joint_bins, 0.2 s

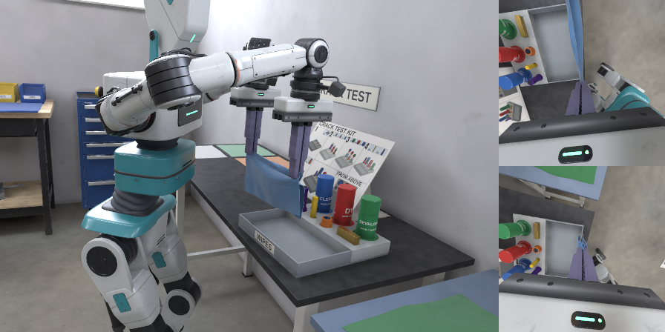R joints 116 43 -97 86 -72 103 94, 489 -248 249, 0 -1 -100, -76 -66 1, 3. L joints 114 -3 -83 83 -66 97 40, 353 -93 250, -1 0 -100, -75 -66 1, 2. Torso joints 360. Base. Camera 527 -1069 489, -17 95 -28, 98 20 8

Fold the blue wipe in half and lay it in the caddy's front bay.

128 128 128 128 128 128 128 2 128 128 128 128 128 128 128 2 128 128 128 128
